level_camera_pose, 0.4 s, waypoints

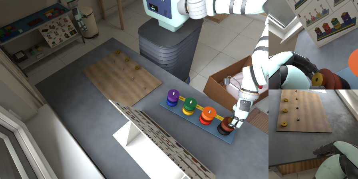R -363 599 1019, 30 89 33, 2 34 -94, 81, tips 13 -10 103, 18 89 104, 3 90 105. L 357 653 311, 0 100 0, 30 0 95, 21, tips 13 -22 104, 20 -57 106, 5 -55 105. Base. Camera 1500, -6 80 60, 100 7 0
R409650505530589533502534406081t500500500i500500500m500500500 L589663328500600500530500595021t500500500i500500500m500500500 B500500500

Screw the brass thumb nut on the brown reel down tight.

L589663328500600500469500595029t500505500i500495500m500495500
